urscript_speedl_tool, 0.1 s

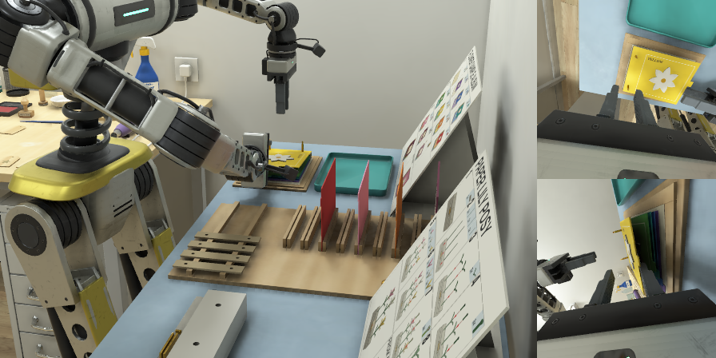R -14 530 1498, 22 24 95, -5 97 -23, 44. L 26 459 1642, 0 100 0, -23 0 -97, 28. Base. Camera 585, -1 36 93, 100 1 0

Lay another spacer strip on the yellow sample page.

speedl(in_tool([-0.018, 0.014, -0.095, 0.00, 0.00, 0.00]), a=5) # right
rq_move(152) # right
speedl(in_tool([0.000, 0.000, 0.000, 0.00, 0.00, 0.00]), a=5) # left
rq_move(191) # left
set_base([0.000, 0.000, 0.00])
